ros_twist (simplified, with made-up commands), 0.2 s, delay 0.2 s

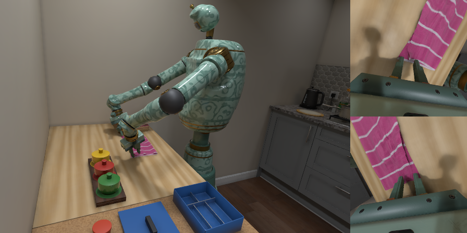R 466 -130 27, -37 21 -90, 93 11 -36, 26. L 382 146 26, -17 -40 -90, -80 -49 36, 26. Base. Camera 351 1154 537, -15 -95 -28, -99 12 10

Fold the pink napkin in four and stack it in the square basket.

right_twist: {linear: {x: 0.018, y: 0.005, z: 0.034}, angular: {x: -0.03, y: -0.08, z: 0.04}}
right_gripper: {position: 0.029}
left_twist: {linear: {x: 0.012, y: 0.007, z: 0.038}, angular: {x: 0.07, y: -0.04, z: -0.04}}
left_gripper: {position: 0.029}
cmd_vel: {linear: {x: 0.000, y: 0.000}, angular: {z: 0.00}}
